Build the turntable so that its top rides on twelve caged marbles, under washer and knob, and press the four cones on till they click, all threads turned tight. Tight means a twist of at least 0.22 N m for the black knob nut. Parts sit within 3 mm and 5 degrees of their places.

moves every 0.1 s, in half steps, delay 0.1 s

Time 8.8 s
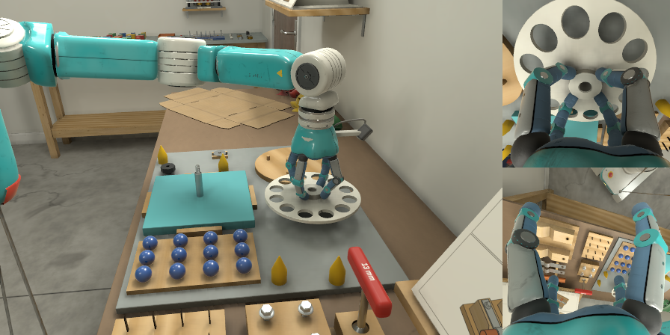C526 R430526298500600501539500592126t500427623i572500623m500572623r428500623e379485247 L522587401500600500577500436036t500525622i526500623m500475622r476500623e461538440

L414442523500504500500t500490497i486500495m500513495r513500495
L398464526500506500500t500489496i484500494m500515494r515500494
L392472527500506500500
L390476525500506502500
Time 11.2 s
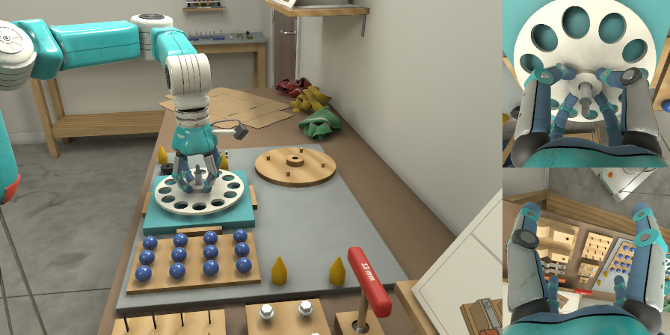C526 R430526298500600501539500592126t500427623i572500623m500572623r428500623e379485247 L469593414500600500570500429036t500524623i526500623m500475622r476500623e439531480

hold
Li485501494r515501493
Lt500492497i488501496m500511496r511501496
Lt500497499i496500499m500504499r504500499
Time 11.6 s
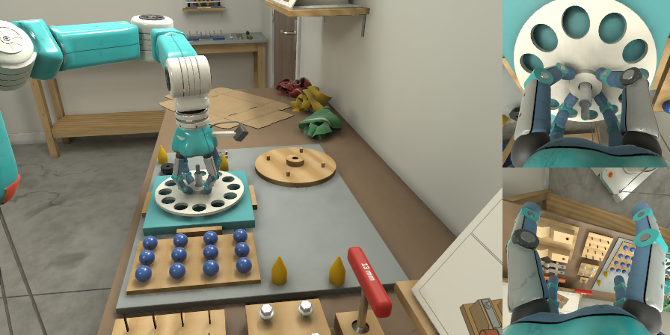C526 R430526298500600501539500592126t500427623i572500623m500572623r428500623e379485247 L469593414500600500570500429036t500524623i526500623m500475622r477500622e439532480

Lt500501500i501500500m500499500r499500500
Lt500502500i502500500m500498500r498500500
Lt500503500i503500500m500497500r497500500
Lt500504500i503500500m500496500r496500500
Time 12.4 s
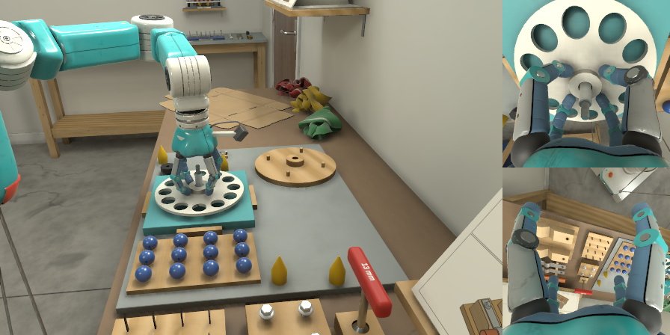C526 R430526298500600501539500592126t500427623i572500623m500572623r428500623e379485247 L468593414500600500570500429047t500530623i531500623m500469623r471500622e439532480

L498438498t500501500i499500500m500501500
L495414490498496500500i499500500m500501500
L488412475498494500500t500501500
L476450444500494500500m500500501r499500500
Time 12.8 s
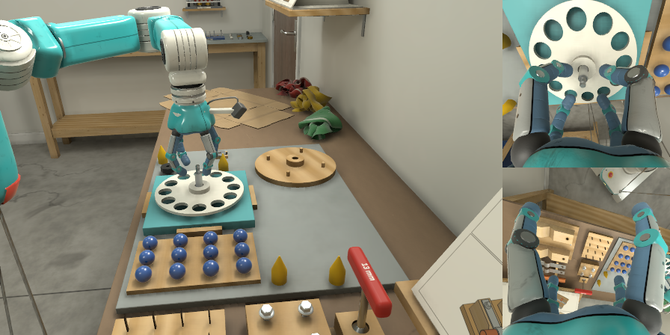C526 R430526298500600500539500592126t500427623i572500623m500572623r428500623e379485247 L468579412501600500571499430047t500530623i531500623m500470623r470500622e439527480

L463492413500494502500
L460520401500492502500i501500500m500499500
L460528401500492500500r499500501
L458532403500492500500
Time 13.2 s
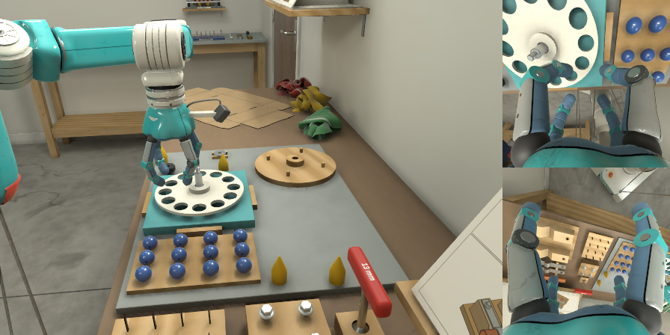C526 R430526298500600500539500592126t500427623i572500623m500572623r428500623e379485247 L460579391500600500575500434048t500531623i531500623m500469623r469500623e452535463

L460534409500494500500
L470538432500494500500
L479538457500494500500
L489522479
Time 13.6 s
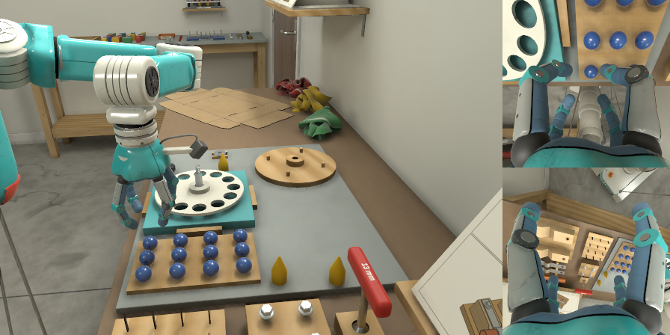C526 R430526298500600501539500592126t500427623i572500623m500572623r428500623e379485247 L453588376500600500578500438049t500531623i531500623m500469623r468500623e458544448

hold
hold
L498498502
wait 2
L498516504
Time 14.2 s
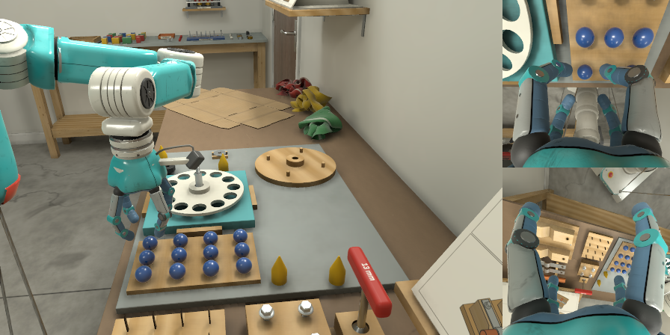C526 R430526298500600501539500592126t500427623i572500623m500572623r428500623e379485247 L453589375500600500578500438049t500531623i532500623m500469623r468500623e458545447

L498536504
L498542504
L500536502
L498520500
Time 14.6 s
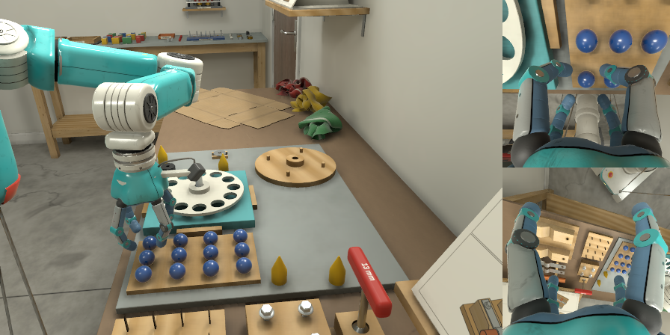C526 R430526298500600501539500592126t500427623i572500623m500572623r428500623e379485247 L452595376500600500578500438049t500531623i532500623m500469623r468500623e457548448

hold
hold
hold
L500496502t500492500i492500500m500508500r509500499
Lt500489500i489500500m500511500r513500499
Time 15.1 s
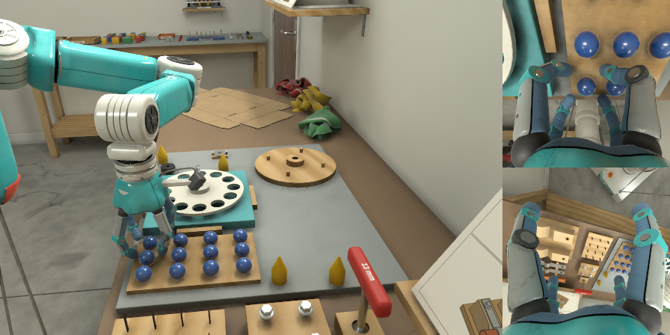C526 R430526298500600501539500592126t500427623i572500623m500572623r428500623e379485247 L452598376500600500578500438049t500531623i532500623m500469623r468500623e457550448

Lt500488500i489500500m500511500r512500500
L498498500t500499500i496500500m500504500r503500500
Lt500497499i494500498m500506498r505500498
Lt500497500i497500500m500503500r504500500
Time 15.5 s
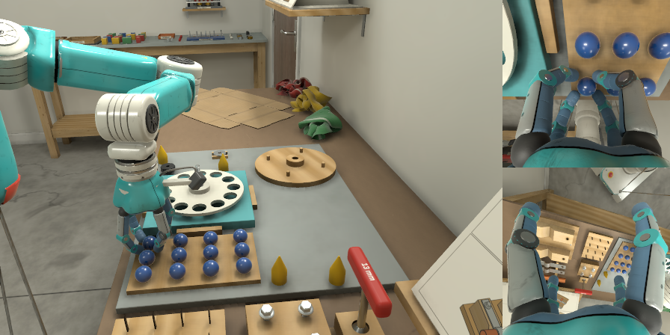C526 R430526298500600501539500592126t500427623i572500623m500572623r428500623e379485247 L452598376500600500578500438027t500520623i521500623m500479623r480500623e457549448

Li496500500m500504500
Lt500501500i501500500m500499500r499500500
Lt500498498i497500498m500503498r504500497
hold
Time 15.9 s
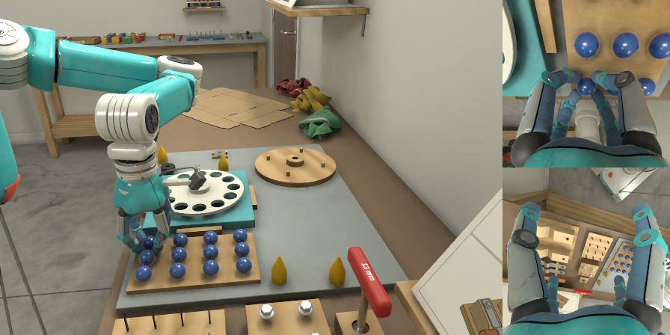C526 R430526298500600501539500592126t500427623i572500623m500572623r428500623e379485247 L452598376500600500578500438024t500519623i519500623m500481623r481500623e457549448

L498484502t500496499i496500499m500504499r504500499
L498460502
L507442510
L522432527t500498499
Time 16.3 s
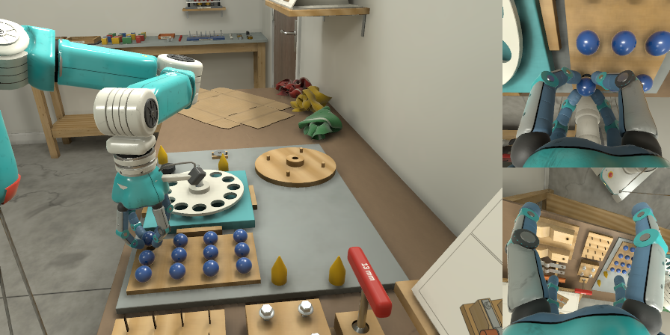C526 R430526298500600501539500592126t500427623i572500623m500572623r428500623e379485247 L452594376500600500578500438022t500518623i518500622m500482622r482500622e457548448

L537434546
L548446559
L552462565
L558474572
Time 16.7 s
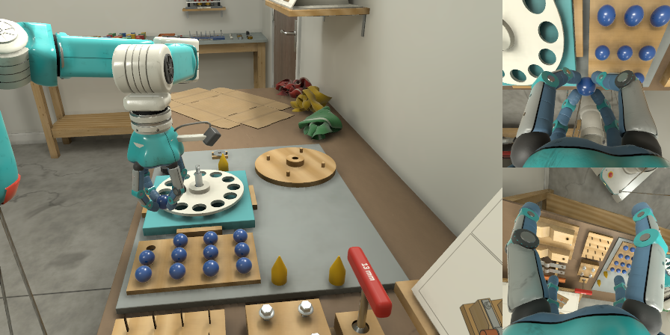C526 R430526298500600501539500592126t500427623i572500623m500572623r428500623e379485247 L461581387500600500578500438022t500518623i518500622m500482622r482500623e454536460

L546504559
L528546536
L513566517
L504560504
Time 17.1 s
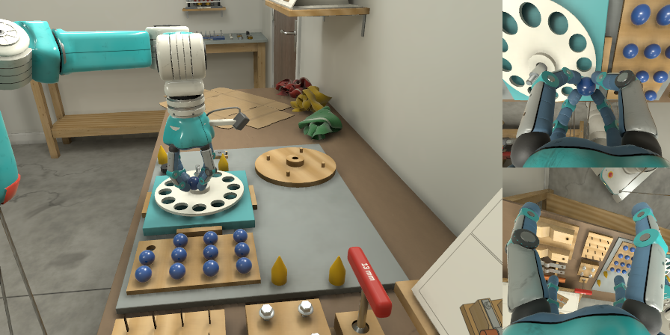C526 R430526298500600501539500592126t500427623i572500623m500572623r428500623e379485247 L470583397500600500578500438022t500518623i518500622m500482622r482500623e450536466

L500538500
L498514500
hold
hold
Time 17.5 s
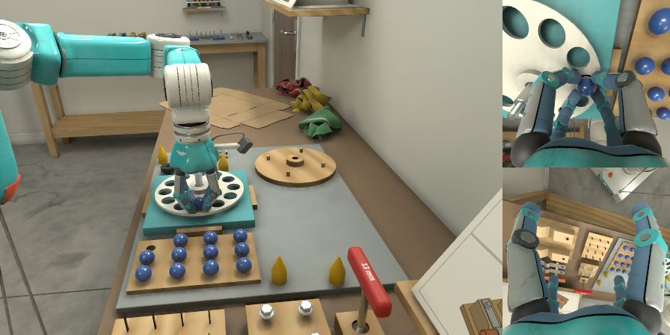C526 R430526298500600501539500592126t500427623i572500623m500572623r428500623e379485247 L471593397500600500578500438022t500518623i518500622m500482622r482500623e449540467

hold
Lt500499499i498500499m500502499r502500499
Lt500499500i499500500m500501500r501500500
Lt500502500i502500500m500498500r498500500
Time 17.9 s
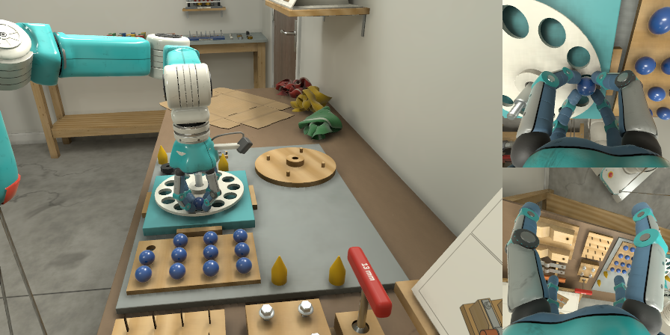C526 R430526298500600501539500592126t500427623i572500623m500572623r428500623e379485247 L471593397500600500578500438022t500518622i518500622m500482622r482500623e449540467

Lt500503500i503500500m500497500r497500500
Lt500503500i503500500m500497500r497500500
Lm500497500r497500500
Lt500502500i502500500
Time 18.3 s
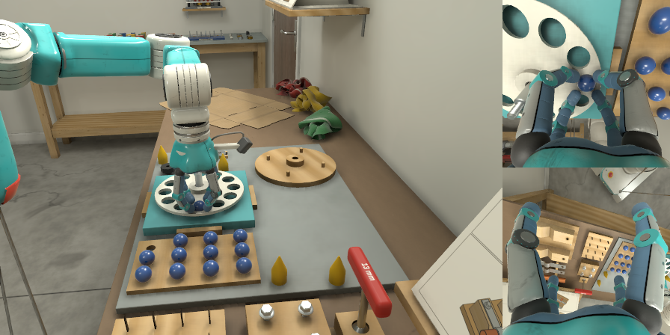C526 R430526298500600501539500592126t500427623i572500623m500572623r428500623e379485247 L470593397500600500578500438027t500521623i520500623m500480622r480500623e449540467

Lm500498500r498500500
L498486500
L498464500i501500500
L495452486
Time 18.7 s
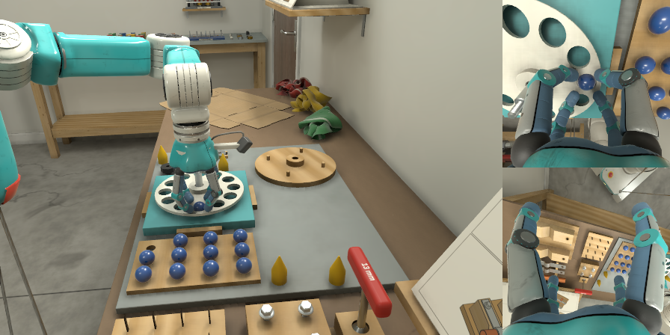C526 R430526298500600501539500592126t500427623i572500623m500572623r428500623e379485247 L470592397500600500578500438032t500523623i522500623m500478623r478500623e449540467

L488452461
L482472439
L477500424
L479530428
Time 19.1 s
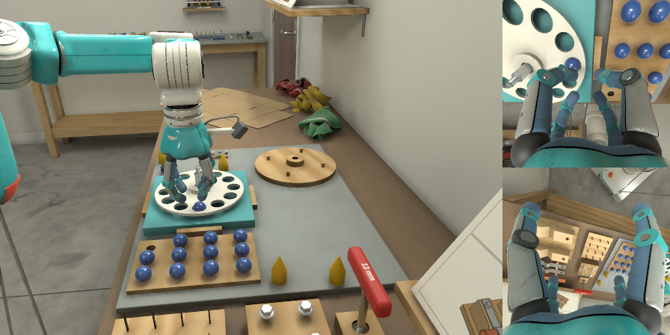C526 R430526298500600500539500592126t500427623i572500623m500572623r428500623e379485247 L468583390500600500578500438032t500523623i523500623m500477623r477500623e454538460

L484552445
L490558467
L495552488
L496534498
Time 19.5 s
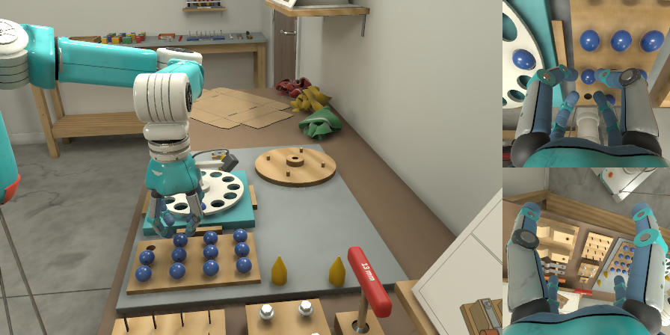C526 R430526298500600501539500592126t500427623i572500623m500572623r428500623e379485247 L465593378500600500578500438032t500523623i523500623m500477623r477500623e457546449

L498512502
hold
hold
hold
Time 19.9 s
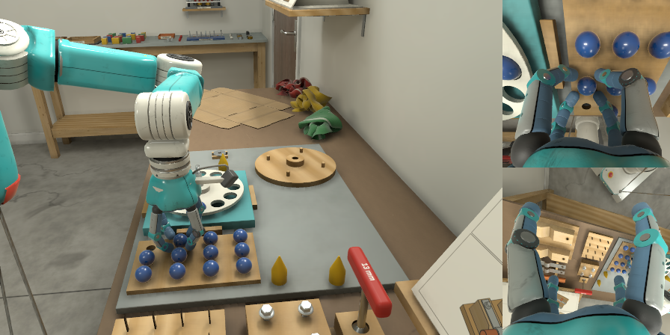C526 R430526298500600501539500592126t500427623i572500623m500572623r428500623e379485247 L465598377500600500578500438032t500523623i523500623m500477623r477500623e457548449

L498498500t500496500i496500500m500504500r504500500
hold
Lt500496500r504500500
Lt500496500i496500500m500504500r504500500
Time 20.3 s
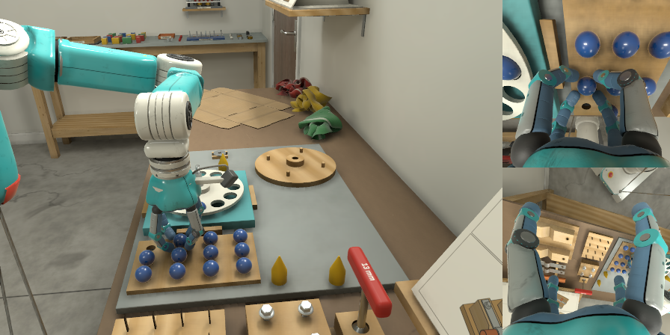C526 R430526298500600501539500592126t500427623i572500623m500572623r428500623e379485247 L465598377500600500578500438027t500520623i520500623m500480623r479500623e457548449

Lt500498499i497500499m500503499r503500499
Lt500498499i497500498m500503498r504500498
L498484502500498500500t500497499i495500498m500504498r505500498
L500458502500494500500i496500499m500504499
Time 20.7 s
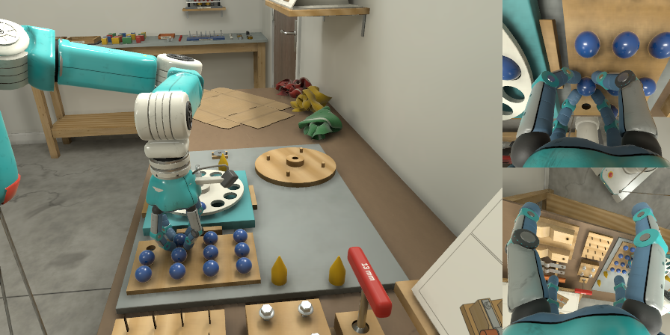C526 R430526298500600501539500592126t500427623i572500623m500572623r428500623e379485247 L465598377500600500578500438023t500518623i518500622m500482622r482500623e457548449

L507438514500490498500
L522434539500486498500t500497499
L536444564500484500500
L545462579500484500500
